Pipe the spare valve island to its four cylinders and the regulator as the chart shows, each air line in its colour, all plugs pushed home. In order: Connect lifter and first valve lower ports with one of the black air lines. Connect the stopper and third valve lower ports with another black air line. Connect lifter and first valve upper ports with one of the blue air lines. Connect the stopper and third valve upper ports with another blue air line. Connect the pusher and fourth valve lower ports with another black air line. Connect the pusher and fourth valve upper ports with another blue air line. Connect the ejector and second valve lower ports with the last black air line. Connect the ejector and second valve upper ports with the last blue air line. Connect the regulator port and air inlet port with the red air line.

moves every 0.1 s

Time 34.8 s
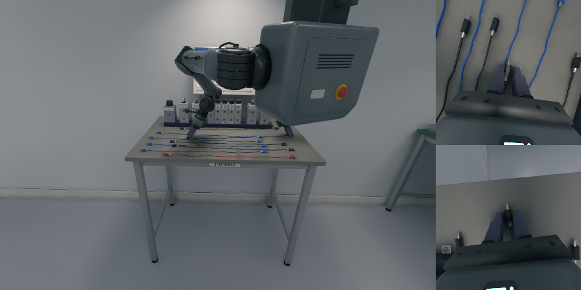C525 R619621543550586505510500401025e629504539 L462621527451587494489500599021e473513481

R500504500 L500503500
hold
hold
R500501500500500501475 L500501500500500500479
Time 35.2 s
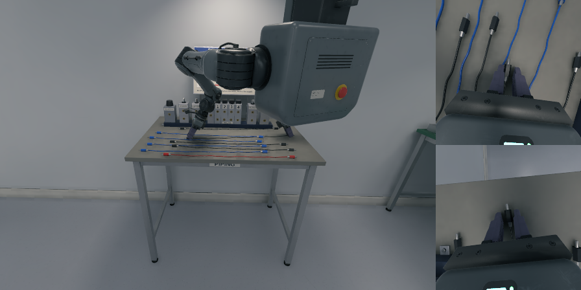C525 R619622544550586506510500401026e630505540 L462621527451587495489500599021e473514481

hold
hold
hold
L500500500500500500500
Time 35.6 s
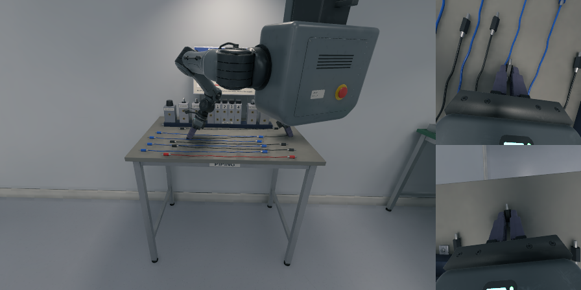C525 R619622543549587505510500401014e630505539 L462621527451587494489500599014e474514481

R500501501
hold
hold
R499496500 L500496500
R499489498500499500500 L501490500
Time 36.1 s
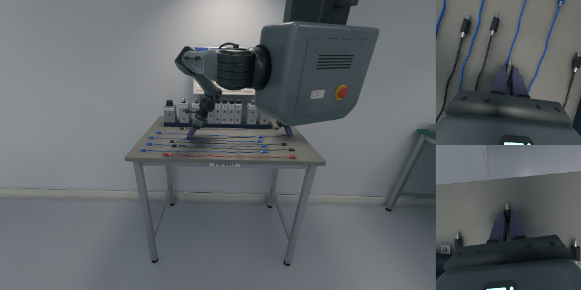C525 R619621543549587506510501401013e630504539 L462620527451587495489500599014e473513481

R498475493500498500500 L502477501500502500500
R496463486500497500500 L504466501500504500500
R492456478500494500500e504468494 L504458501501507499500
R488454474501492500500e491457490 L504455502501509499500e490463488
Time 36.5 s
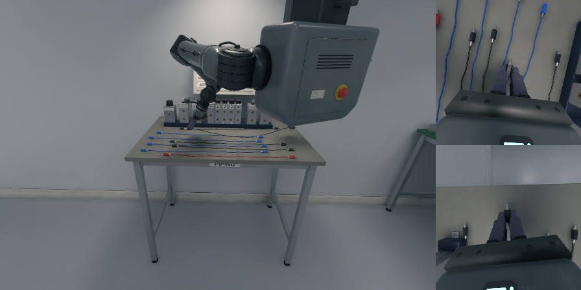C525 R616604536548587510518501402013e633494538 L464604528451587500497499600014e470503478

R477462481501489501500e479462489 L503462506501513499500
R464473494501486501500e471475491 L503473512501517498500
R449485505501483501500e458483490 L501485516502520498500
R438494514502480502500e448484486 L500493520503523498500
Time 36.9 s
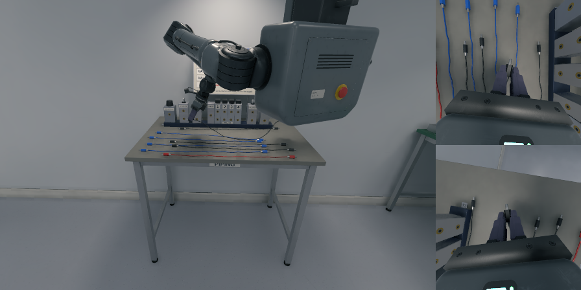C525 R598594535543588523540504408013e620481533 L465594533455588515525496597014e466492473

R433497518502479503500e450490485 L501497520503524498500e481502485
R433497518502479503500e459497487 L501497520503524498500e478507483
R434498517502479503500e464501487 L501498520503524497500e477510481
R433498517503479503500e468504488 L502497520503524497500e479509481
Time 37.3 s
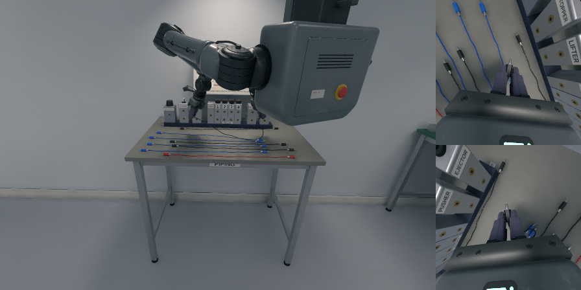C525 R569593543530588537567509426013e600479527 L466593542467589532558492581014e457494466

R433497518503479503500e472508490 L501497520503524498500e483505483
R433497517502479503500 L502497520503524498500e487501485
R433497517503479503500 L502497520503524497500e487504485
R433497517503479503500e479515493 L502497519503524497500e486510486
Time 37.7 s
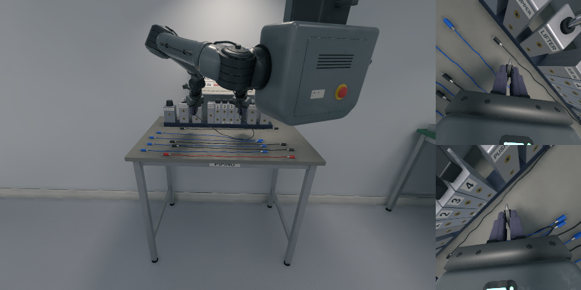C525 R539591551513587547586513451013e587482522 L467591551485588545583486555014e451496460

R433497517502479503500e486525501 L503498518503524497500e490510489
R434497517502479504500e487529502 L503498518503524497500
R440502516503480503500e488531501 L502502516503523498500
R450509514503482503500e491533502 L502508514503521498500
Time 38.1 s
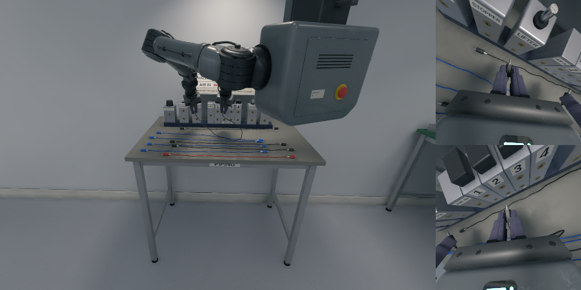C525 R511591558495586551596518480013e580494522 L468592558505586550596482522014e448499457

R469522512502486503500e496530504 L502520512502517498500
R485532510501489502500e500527505 L502530509502512498500
R495534509501491501500e505527507 L502532507502509499500
R499531508501494501500e508526507 L501529506501507499500
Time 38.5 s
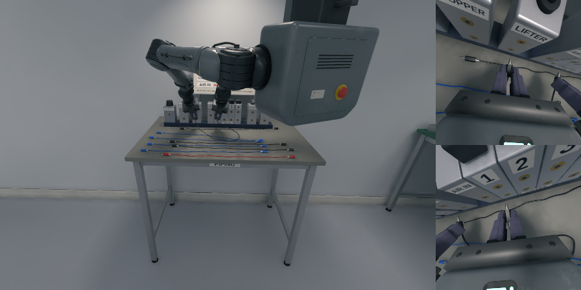C525 R504604562485585551598520496013e579507523 L469604562516585550598479503014e450507461

R501521509501497501500e504516504 L501519508500504499500
R501511509500498501500e503507503 L500509507500502500500
R501504506 L500503506
R501501504 L499501504
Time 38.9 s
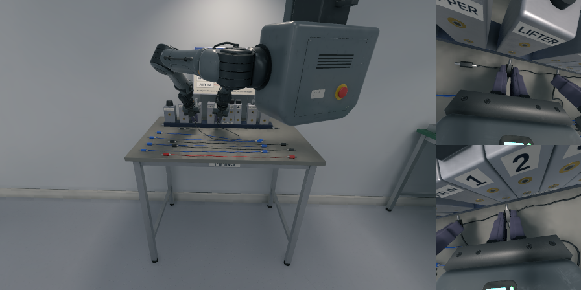C525 R505608565483585550598521499013e580511525 L469608565518585550598479500014e453511464

hold
hold
hold
hold
R500500503 L500500504
